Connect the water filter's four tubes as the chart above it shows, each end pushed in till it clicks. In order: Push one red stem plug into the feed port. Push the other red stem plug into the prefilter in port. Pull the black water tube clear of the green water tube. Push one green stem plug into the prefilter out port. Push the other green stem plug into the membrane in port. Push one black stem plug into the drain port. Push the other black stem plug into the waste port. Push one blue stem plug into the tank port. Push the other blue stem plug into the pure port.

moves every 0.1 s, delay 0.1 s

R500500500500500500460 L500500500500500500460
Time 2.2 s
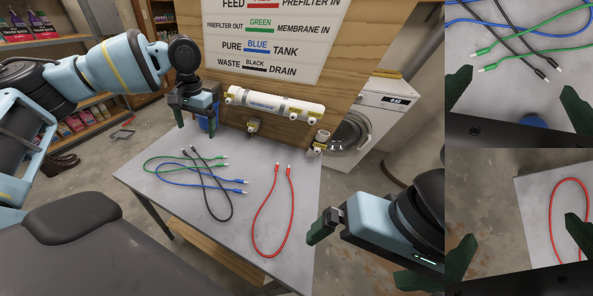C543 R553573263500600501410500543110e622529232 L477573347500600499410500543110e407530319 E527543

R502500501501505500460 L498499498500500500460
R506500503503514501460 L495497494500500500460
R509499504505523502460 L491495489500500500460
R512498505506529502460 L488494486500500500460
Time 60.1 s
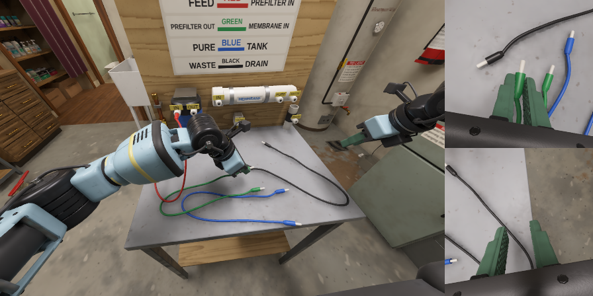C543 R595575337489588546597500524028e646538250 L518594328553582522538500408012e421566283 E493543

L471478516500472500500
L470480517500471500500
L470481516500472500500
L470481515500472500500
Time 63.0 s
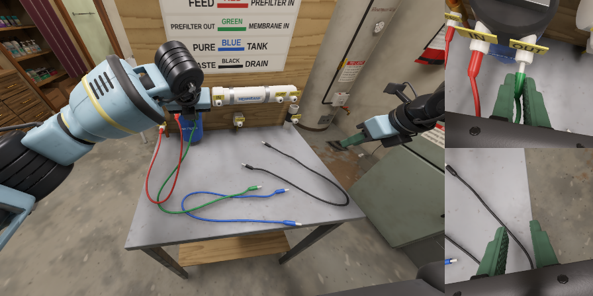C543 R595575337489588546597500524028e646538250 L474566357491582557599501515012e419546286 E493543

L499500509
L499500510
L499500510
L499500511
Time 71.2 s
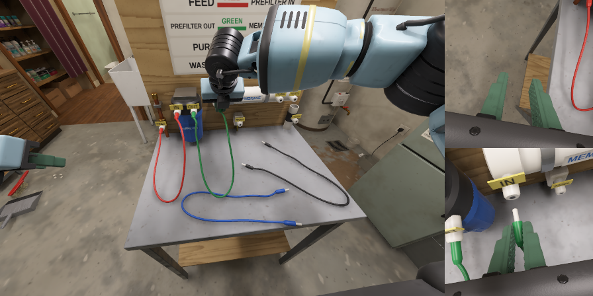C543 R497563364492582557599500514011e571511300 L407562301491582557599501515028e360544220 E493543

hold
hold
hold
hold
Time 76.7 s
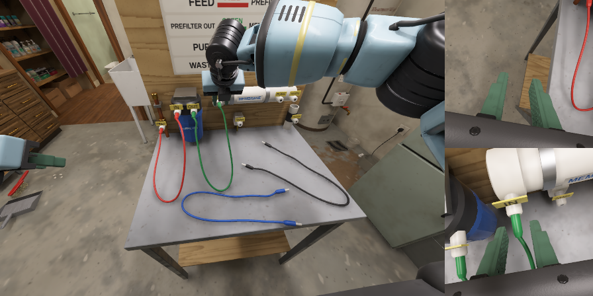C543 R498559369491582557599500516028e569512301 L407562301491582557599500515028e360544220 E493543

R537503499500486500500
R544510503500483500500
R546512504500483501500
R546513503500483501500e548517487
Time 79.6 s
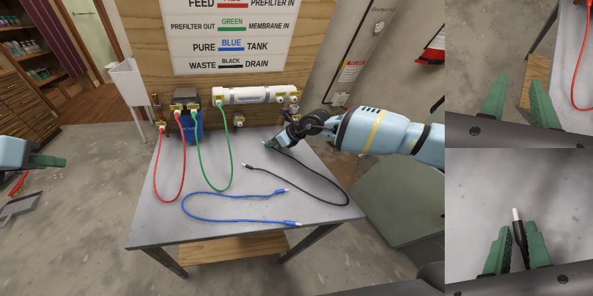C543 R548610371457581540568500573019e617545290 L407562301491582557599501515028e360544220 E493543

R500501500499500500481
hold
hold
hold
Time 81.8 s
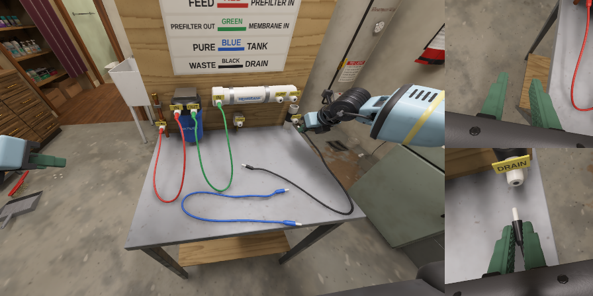C543 R582594379491582556599500516012e626536282 L407562301491582557599501515028e360544220 E493543

R499500508
hold
hold
hold
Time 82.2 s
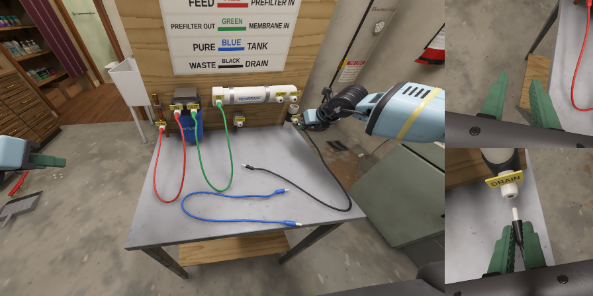C543 R583594382492582557599500514012e624537284 L407562301491582557599501515028e360544220 E493543

R500500502
R499500505
R498500506499501500500
R498500506
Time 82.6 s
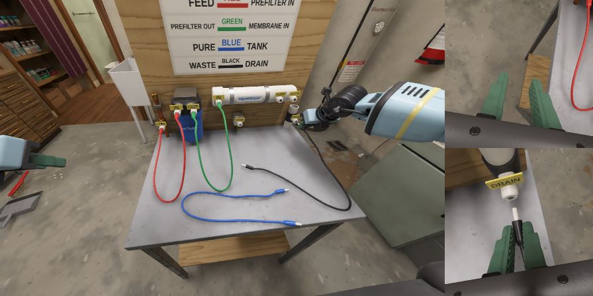C543 R583594383492582557599500514012e623537285 L407562301491582557599501515028e360544220 E493543

R499500506
R499500505
R499500505
R499500505
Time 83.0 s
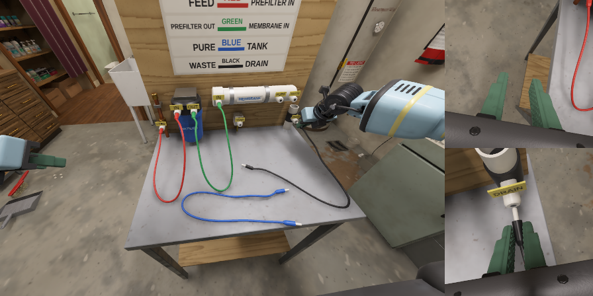C543 R582594386492582556599500513012e621537287 L407562301491582557599501515028e360544220 E493543

R499499506
R500499507
R500499508
R499499509
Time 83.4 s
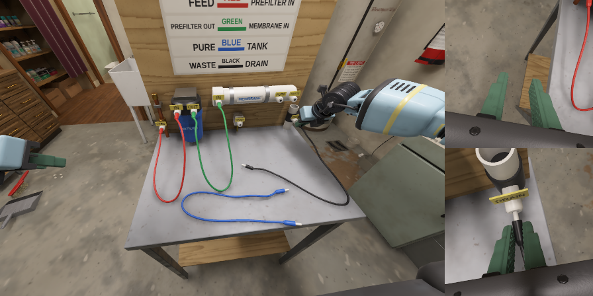C543 R582594388492583556599500513012e619537289 L407562301491582557599501515028e360544220 E493543

R499499510
R499499510
R499499511
R499499512
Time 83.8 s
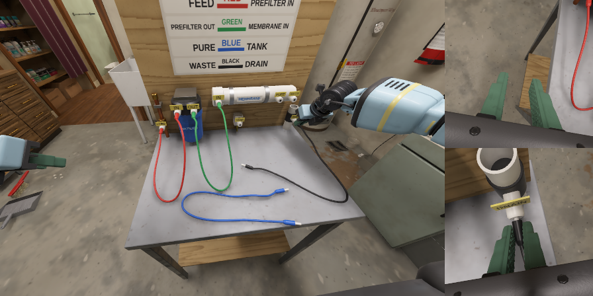C543 R581594391492583555599500513012e616537291 L407562301491582557599501515028e360544221 E493543

hold
hold
hold
R500499504
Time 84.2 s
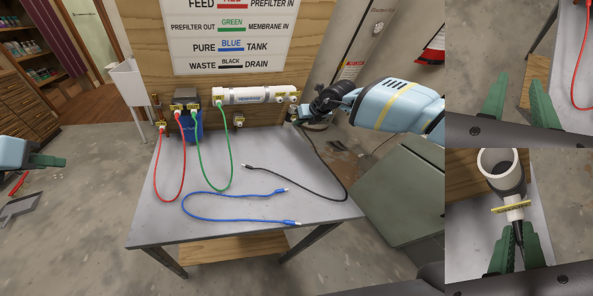C543 R581594392493584554599500514012e615538292 L407562301491582557599501515028e360544221 E493543

R500499501
R500499499
R500499498
hold
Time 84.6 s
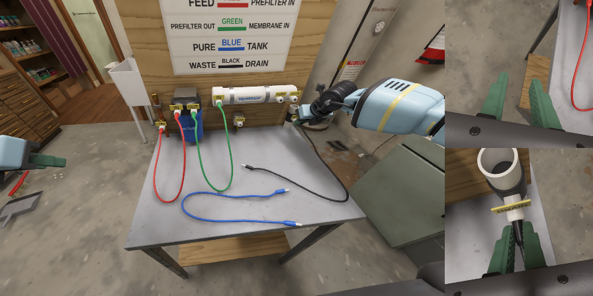C543 R581594391492582556599500513012e616537290 L407562301491582557599501515028e360544220 E493543

R500498498
hold
hold
R500499499
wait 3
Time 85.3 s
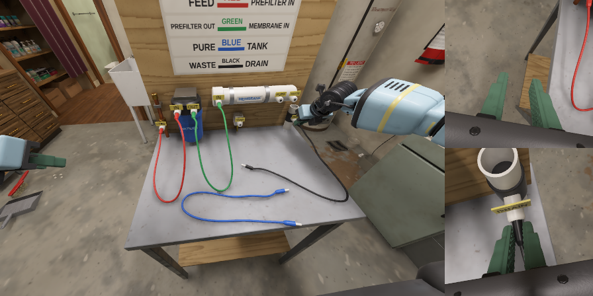C543 R581594391492582556599500513012e617538290 L407562301491582557599501515028e360544220 E493543

R500500500
hold
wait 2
R500500500500500500516
hold
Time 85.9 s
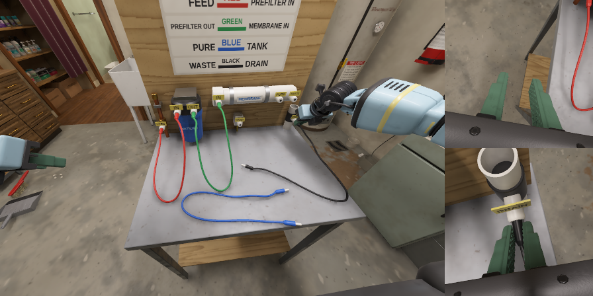C543 R581594391492582556599500513012e617538290 L407562301491582557599501515028e360544220 E493543

hold
hold
R500498498
R501491493
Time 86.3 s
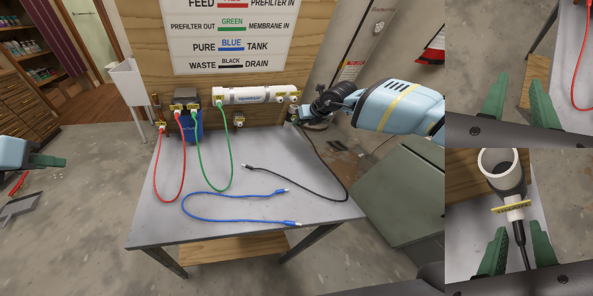C543 R581594391492582556599500513028e616538290 L407562301491582557599501515028e360544220 E493543

R500485487500499500500
R493483481500496500500
R484485477500492500500
R474491476500487500500
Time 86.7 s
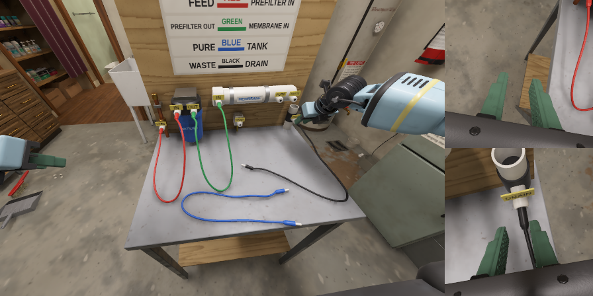C543 R579588384490582556598500518028e621535287 L407562301491582557599500515028e360544220 E493543

R466497475500484500500
R463501474499482500500
R463500474499482500500e504499497
R464500475500483500500e503498498
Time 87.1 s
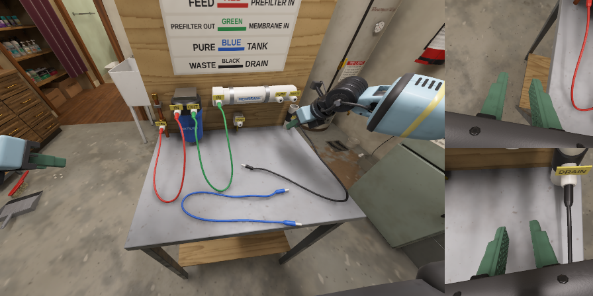C543 R565586373477582552591500541028e624535283 L407562301491582557599500515028e360544220 E493543

R464500475500483500500e502499499
R464501474500482500500e500500501
R463500473500482501500e499500502
R463500473500483501500e496500505
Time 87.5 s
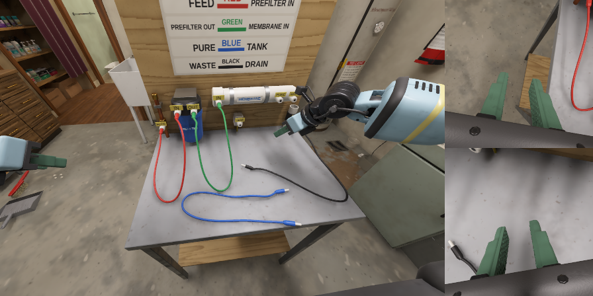C543 R550586361464582545577499563028e625535283 L407563301491582557599501515028e360544220 E493543

R463500474500483500500e494500506
R464500474500482500500e493500508
R465503473500482500500e492500508
R465509474500483500500
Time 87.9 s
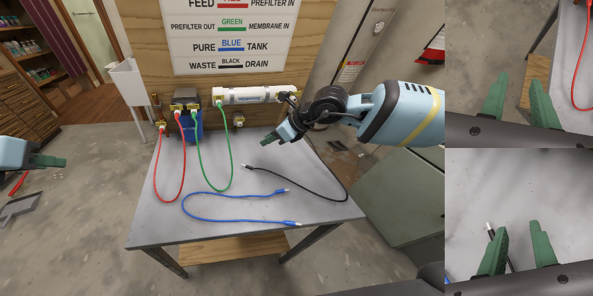C543 R534586349454582534558500581028e623534285 L407562301491582557599501515028e360544220 E493543

R469517477500485500500
R480526485499490501500
R491531493
R498527498500499500500
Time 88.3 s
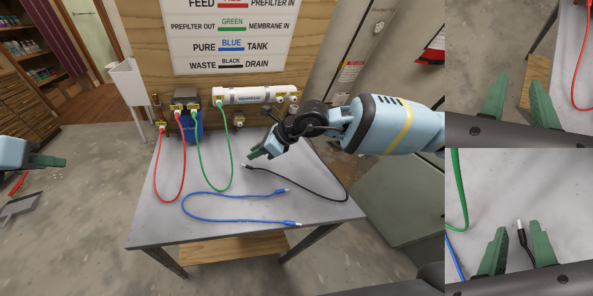C543 R523595340448582524542500591028e619537289 L407562301491582557599500515028e360544220 E493543

R500520500
R501510501
hold
hold
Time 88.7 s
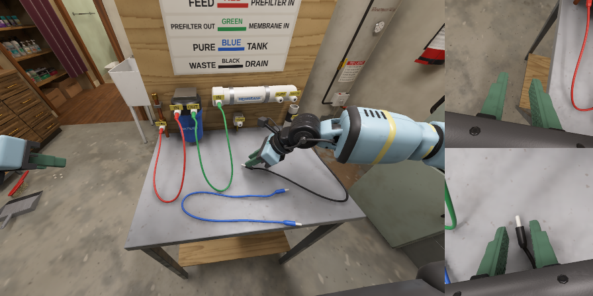C543 R523602340448582524541500591028e618542289 L407562301491582557599501515028e360544220 E493543

R500501499500500500491
R501506499
R502511498500499500500e500501500
R501514499
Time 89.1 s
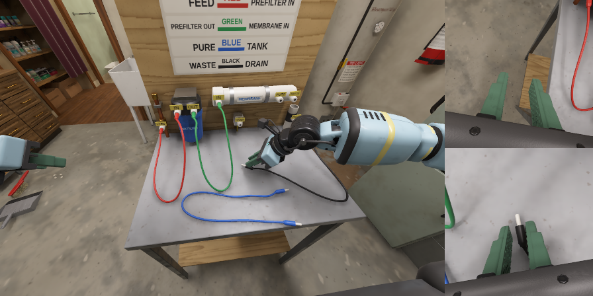C543 R524604339448582524541500591019e618542289 L407562301491582557599500515028e360544220 E493543

R500513500
R500512500
R500508500
R500504499
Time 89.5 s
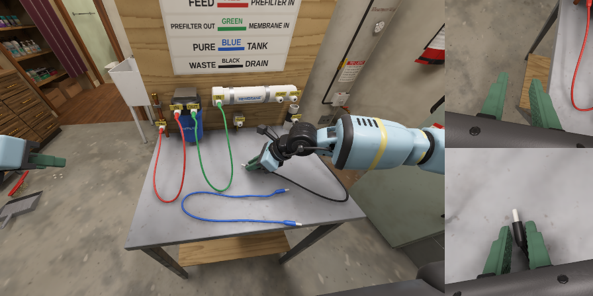C543 R524609339448582523541500591019e617544290 L407562301491582557599501515028e360544220 E493543

hold
R500501500
R500501500500500500482
hold
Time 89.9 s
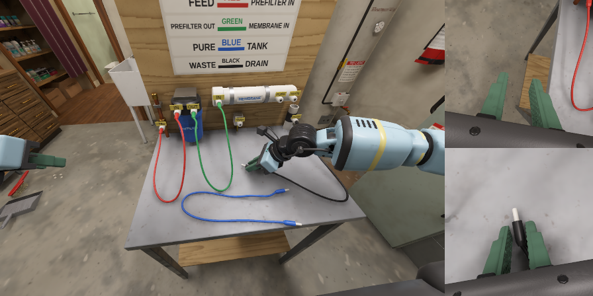C543 R524609339447582524541500591017e617544290 L407562301491582557599501515028e360544220 E493543

hold
hold
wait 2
R500492500
R501481500
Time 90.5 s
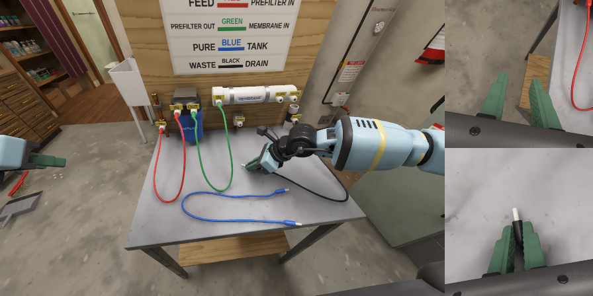C543 R524609339448582523541500591012e618544290 L407562301491582557599501515028e360544220 E493543

R502469501500501500500
R506465503500504500500
R514465510500509500500e507484493
R521469515500514500500e510484490
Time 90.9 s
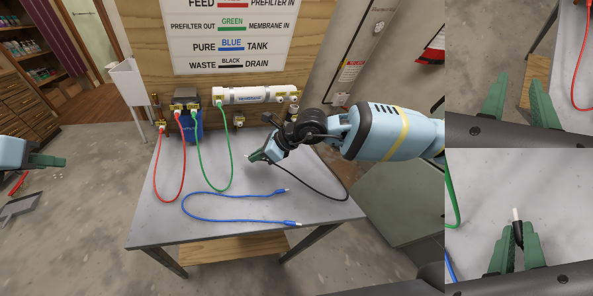C543 R526596340449582526545500589012e619540288 L407562301491582557599500515028e360544220 E493543

R525475517500516500500e510488490
R526479517500517500500e508491491
R527482518499517500500e507492492
R527482518500517500500
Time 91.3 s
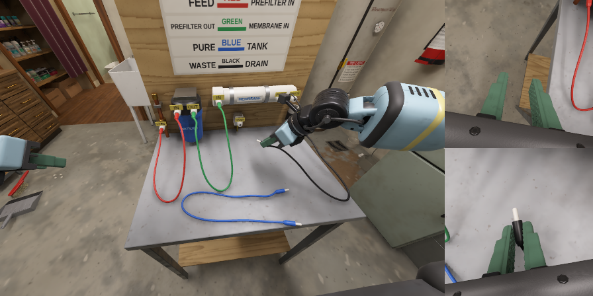C543 R536585348456582538565500576012e623534284 L407562301491582557599500515028e360544220 E493543

R527482518500517500500
R527483517500517500500
R526482517500517500500
R526482517500517499500
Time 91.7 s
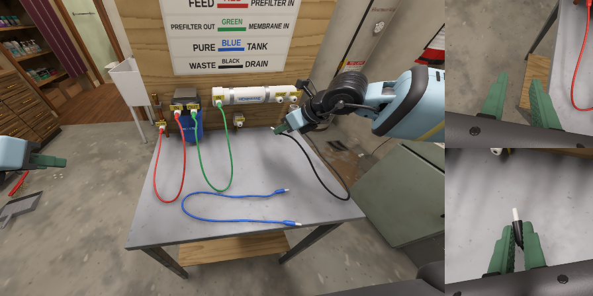C543 R548578356467582547582500557012e626532281 L407563301491582557599501515028e360544220 E493543

R527481517500517499500
R527482516500517500500
R527482516500517500500e498489499
R525483516500516500500
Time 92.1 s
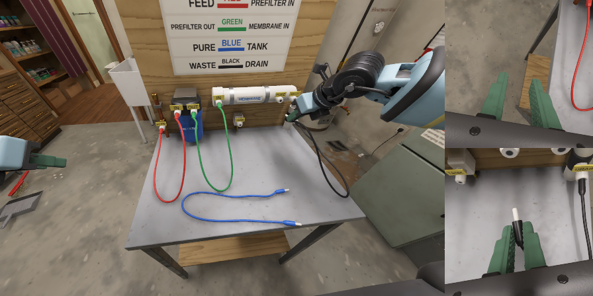C543 R560570364481582554594500534012e626529281 L407562301491582557599501515028e360544220 E493543

R521485516500514500500
R516489516500511500500
R509494515500506499500
R503498513500502499500
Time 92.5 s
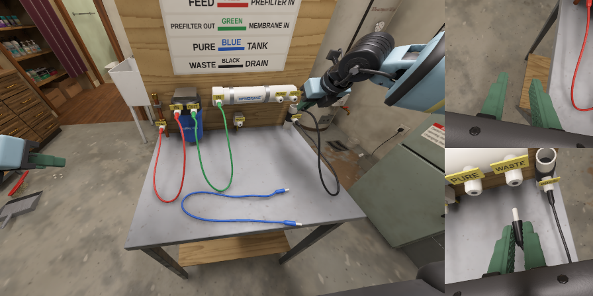C543 R568564371491582557599500515012e624525282 L407562301491582557599501515028e360544220 E493543

R500500508
hold
hold
hold
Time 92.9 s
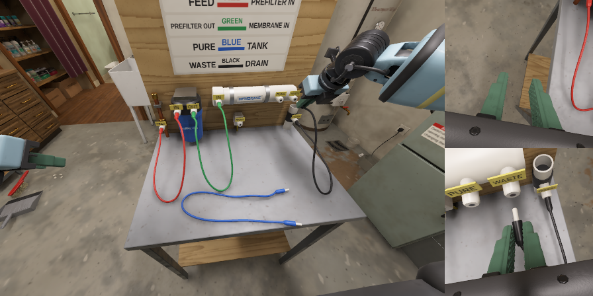C543 R568563374492582557599500514012e622525284 L407562301491582557599501515028e360544220 E493543

R500499503
R500499506
R500500507501500500500
R500500507
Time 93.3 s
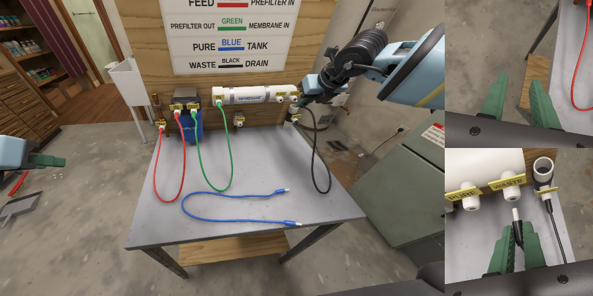C543 R568563376492582557599500514012e621525284 L407562301491582557599501515028e360544220 E493543

R500500506
R499500505
R499500505
R499500505
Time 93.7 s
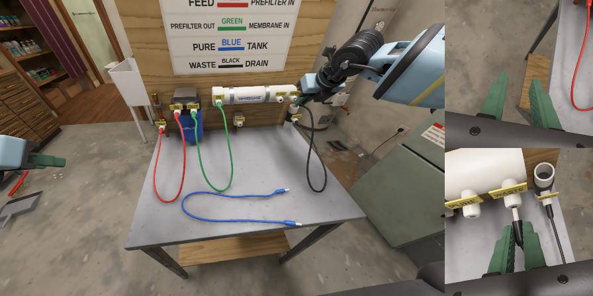C543 R568563378492581558599499514012e619525286 L407562301491582557599501515028e360544220 E493543

R499500506
R500500507
R499499508
R499499509
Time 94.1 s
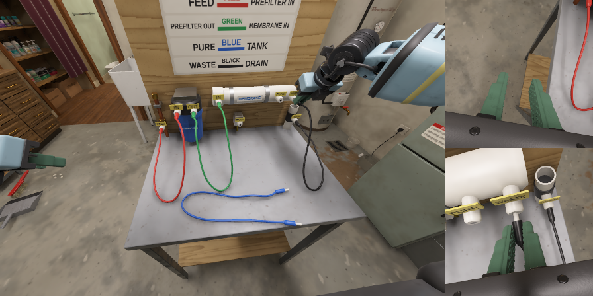C543 R568563381492582557599500514012e618525287 L407562301491582557599501515028e360544220 E493543

R499499510
R499499511
R499499511
R499499511
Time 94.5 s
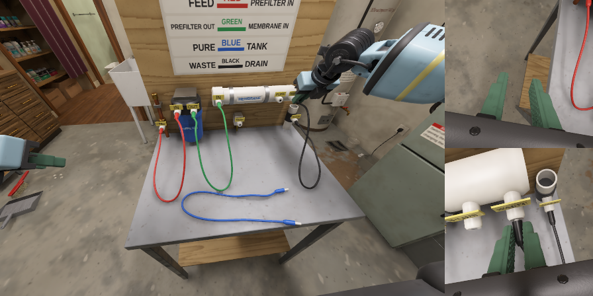C543 R567563383492583556599499514012e615525289 L407562301491582557599501515028e360544221 E493543

hold
hold
hold
R500499505
R500499501
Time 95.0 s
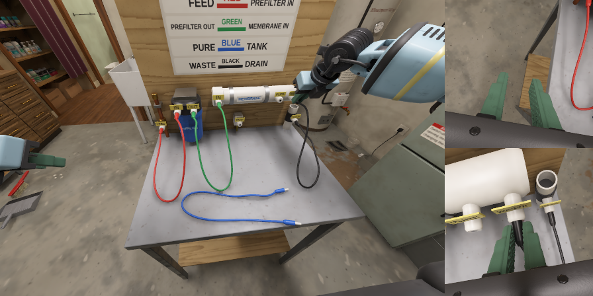C543 R567564384492583556599499514012e614525290 L407562301491582557599501515028e360544221 E493543

R500499499
R500499498
R500499498501500500500
hold
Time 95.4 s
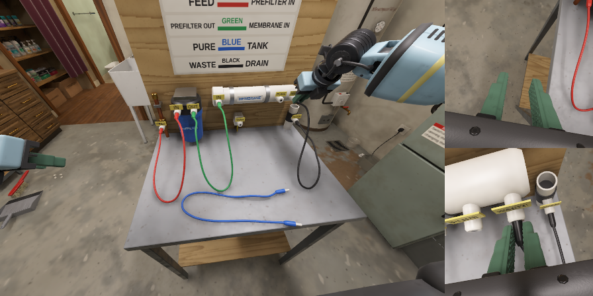C543 R567563382492581558599499514012e616525288 L407562301491582557599501515028e360544220 E493543

hold
R500499499
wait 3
R500500500
hold
hold
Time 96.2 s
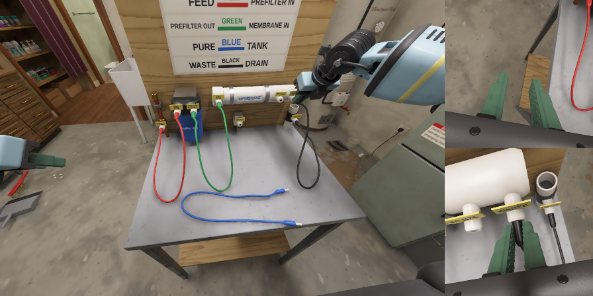C543 R567564383492581558599499514012e616526288 L407562301491582557599501515028e360544220 E493543

hold
R500500500500500500516 L507503498500507499500
R500498499 L514507495500514499500
R501492493 L520510493500519500500
R502485486 L525511492501523500500
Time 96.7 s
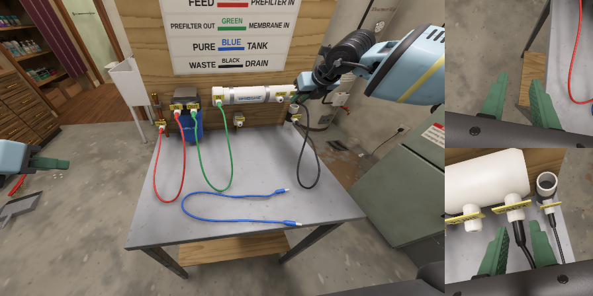C543 R567563383492581558599499514027e616525288 L410564300497582557600500505028e359544218 E493543

R503484477 L528512490501526499500
R502488467 L530513488500528499500
R503495458 L531514488500529499500
R503503452499500500500 L530514488500529499500
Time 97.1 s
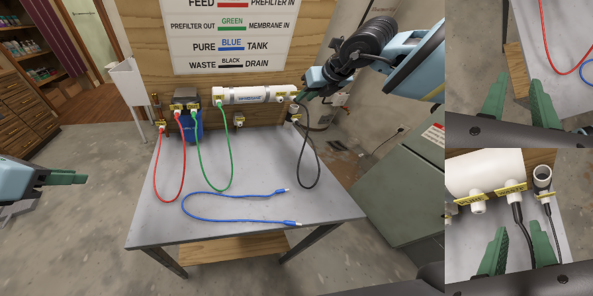C543 R569557373492581558599499514028e622524283 L422569296519581555595499467028e359545214 E493543

R503507449e524504472 L530514487501529499500
R502508449 L530514487501529499500
R502507448 L529514486500529499500
R503507449498499500500 L529514486500530499500e504507517
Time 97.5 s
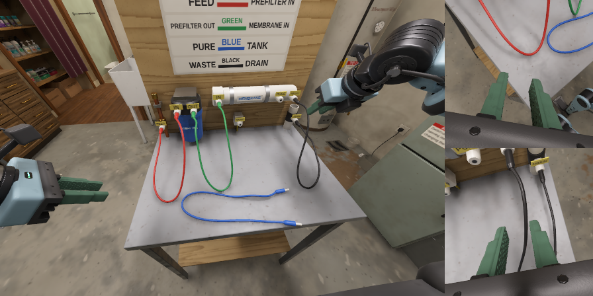C543 R570559351492581558599499514028e633526271 L435575291542581542572499430028e359547215 E493543

R503506455 L529514486500529500500
R502506462 L529514486501528500500
R501505471 L531516486501529499500
R501503479 L534517487500528499500
